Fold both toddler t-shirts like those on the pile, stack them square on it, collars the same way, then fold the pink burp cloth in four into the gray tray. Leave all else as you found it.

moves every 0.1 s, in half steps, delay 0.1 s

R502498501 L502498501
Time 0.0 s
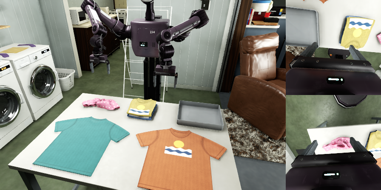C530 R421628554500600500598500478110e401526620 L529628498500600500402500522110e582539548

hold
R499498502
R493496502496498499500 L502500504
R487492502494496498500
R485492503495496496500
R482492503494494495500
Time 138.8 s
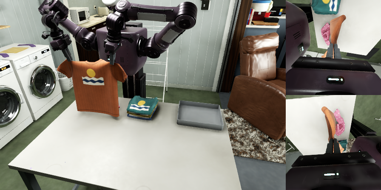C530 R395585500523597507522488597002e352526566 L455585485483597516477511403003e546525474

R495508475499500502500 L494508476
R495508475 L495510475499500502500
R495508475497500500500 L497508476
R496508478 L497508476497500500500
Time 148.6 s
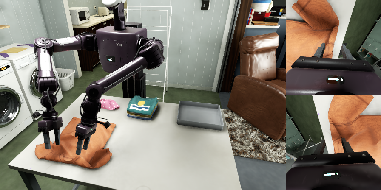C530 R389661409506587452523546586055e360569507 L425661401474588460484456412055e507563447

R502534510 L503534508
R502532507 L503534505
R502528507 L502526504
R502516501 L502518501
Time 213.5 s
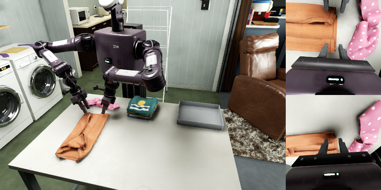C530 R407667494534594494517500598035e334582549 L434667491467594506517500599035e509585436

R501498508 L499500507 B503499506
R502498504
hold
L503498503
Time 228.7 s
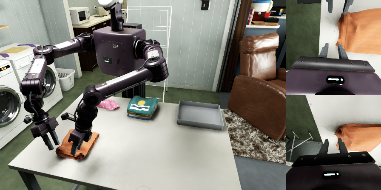C530 R392657406529592473521521595032e362576498 L419657400462592489521521595032e512573435

R500500503
hold
hold
R502496513503500500500 L502496513
R505494525504500498503 L505494525503500500503
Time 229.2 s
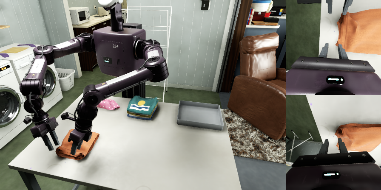C530 R392657406529592474521521596032e362575498 L419657400463592489521521595032e512572435

R507494535504498498500 L508494533506498500500
R507496541506498500504 L508496539507498498504
R509496545506500500500 L510498546507500498500
R511496549507498498505 L511498552506498500500
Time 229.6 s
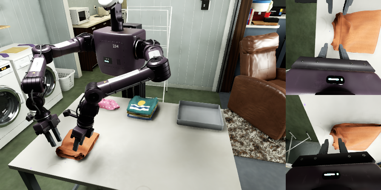C530 R394657413530593477520517596036e357575502 L420656407463593492521516596036e515573436

R511500555507498498500e482496521 L511500555506498500500
R511502557507498498500e479496521 L511502557507500498500e506498500
R511504560507498498500 L511504560507500498500
R511504557507498498503 L511504560507498498504
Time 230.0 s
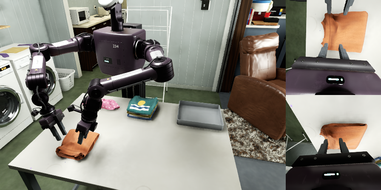C530 R396657426531594483519511597037e352574508 L423657421464593497520511597036e519573436

R511508557507500498500 L513508559507498498500
R510510556507500498500 L511510557507498498500
R509512553507498498500 L511512555507498498500
R511514549507498498500 L509514550506500500500
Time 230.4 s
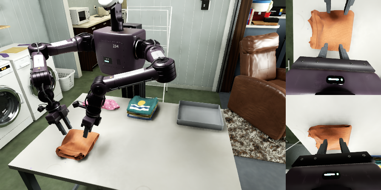C530 R398659437532594487519507598040e347576513 L425659432465594500518507598040e521575436

R509516542507498498500 L509516545506500500500
R507516535506498500500 L510518538506500500500
R506518526506498500500 L506518526506498500500
R504518520 L504518520506498500500e493504499
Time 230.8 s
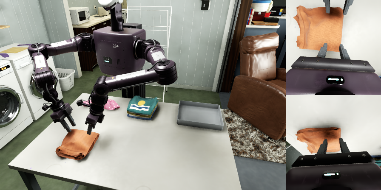C530 R400663446533594493518501598040e345578516 L427663441466594505518502598040e522578436

R502510510503500500500 L502510510e493500499
L502502504
hold
hold
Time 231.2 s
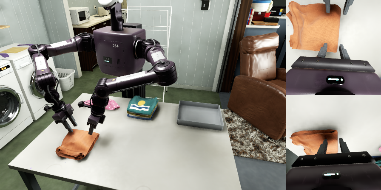C530 R400665447533594494518500598040e345578515 L427665442466594506517500598040e522578436

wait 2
L500498500
R501498498 L501498498
hold
L500500500
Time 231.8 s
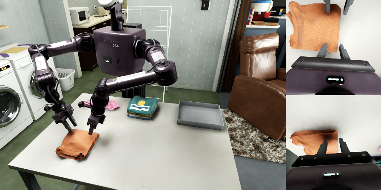C530 R400665446533594494518500598040e346578515 L427665442466594506518500598040e522578436

hold
hold
R503506505 L503504505
R506514508500500500497 L503512508501500498497
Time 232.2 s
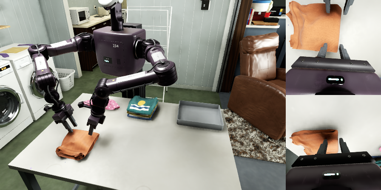C530 R400665446533594494518500598040e346579515 L427665442466594506517500598040e522578436

R508520507 L505518510
R508522507 L505520507498500499500
R505520504 L503520505
R503514503 L502516504
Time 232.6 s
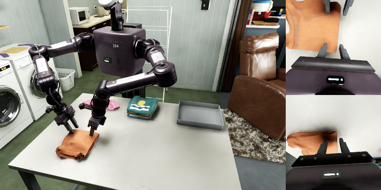C530 R401669448533594494518500598037e346581515 L427669443467594506518500598037e521580436

R502508504 L503508503
hold
hold
hold
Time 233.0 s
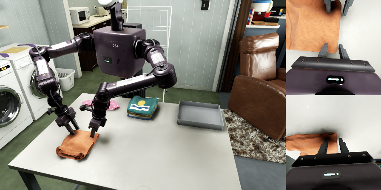C530 R402671448533594494518500598037e346582515 L428671443467594506518500598037e521581437

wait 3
R502500501 L500502503
R502502501 L500504503
R502504501 L502506501
L502506501
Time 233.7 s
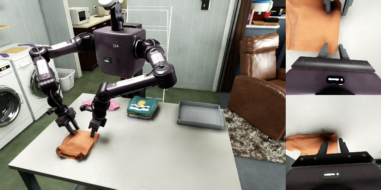C530 R402672448533594494518500598037e346582515 L428672443467594506517500598037e521581437

R500502503 L502506501
L502504501
R500502503
L502504501
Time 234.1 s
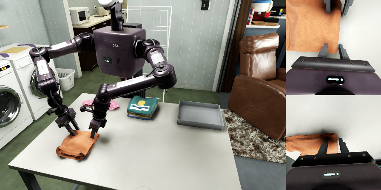C530 R402672448533594494518500598037e346582515 L428673443466594505518501598037e521582437

R502502501 L502504501501500498500
R502502501
R500504503 L502504501
R500502503501500498495 L502504501500500500495
R500502503
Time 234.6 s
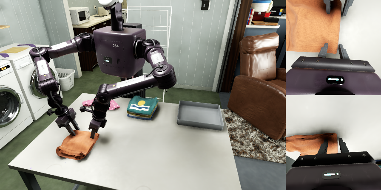C530 R402672448533594494518500598037e346583515 L427673443467594506518500598037e521582437

R500502503500500500500
hold
R500502503500500500495 L502502504501500498495
hold
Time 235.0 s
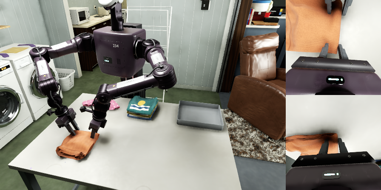C530 R402672447534594493518501598028e346583515 L427673443466594505518501598028e521582437

R502502504503500500496 L502504504503500500496
hold
R500504503500500500495 L503504505501500498495
hold
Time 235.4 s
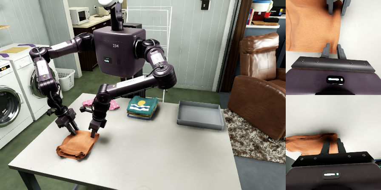C530 R402672447534594494518500598020e346583515 L427673443466594506517500598020e521582437

R500502506502500501495 L502504504501500498495
hold
R500504503500500500496 L503504503501500498495
hold
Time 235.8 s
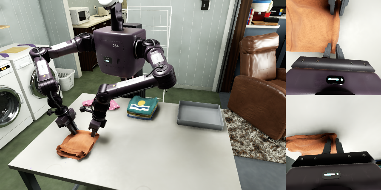C530 R402673447534594494518500598013e346583515 L427673443467594506517500598012e521582437

R499504504502500501496 L502504504500500500497
hold
R500506503500500500497 L503504503501500498497
hold
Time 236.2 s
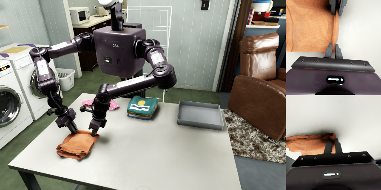C530 R402672447534594493518501598009e346583515 L427673443466594505517501598007e521582437

R499504504
hold
R500504503503500500497 L502504501500500500497
L503504503500500500505
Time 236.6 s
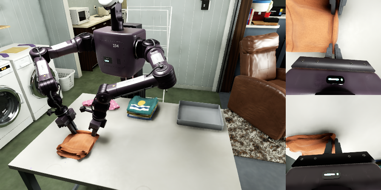C530 R402672447534594493518501598008e346583515 L427673443467594506517500598007e521582437

L503504503
R500506506
hold
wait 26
R499492502 L501492498
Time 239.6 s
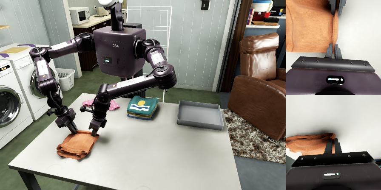C530 R402672447534594494518500598008e346583515 L427673443466594506517500598007e521582437

R498480499 L500478497
R500472497 L500470494
R500466497 L501466496
R500464497 L500464497
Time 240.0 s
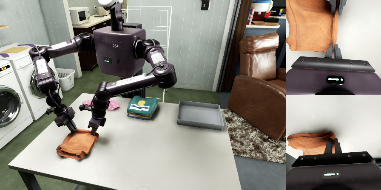C530 R401668447534594494518500598008e346580515 L427668442467594506517500598007e522579437

R500462497 L500464497
R498462496 L500464497
R500462497 L500462497
R500460497 L500460497
